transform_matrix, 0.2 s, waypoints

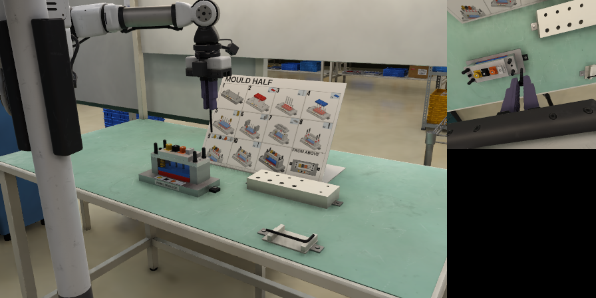R 673 -113 234, 1 -1 -100, -18 -98 1, 9. Base. Camera -283 -599 452, 86 41 -30, 42 -91 -2
matrix: 0.983 -0.183 0.013 0.673 -0.183 -0.983 -0.013 -0.113 0.015 0.010 -1.000 0.234; gripper: 0.009
base: 0.000 0.000 0.000

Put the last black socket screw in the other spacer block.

matrix: 0.983 -0.183 -0.005 0.667 -0.183 -0.983 -0.009 -0.077 -0.003 0.010 -1.000 0.164; gripper: 0.000
base: 0.001 0.000 0.000
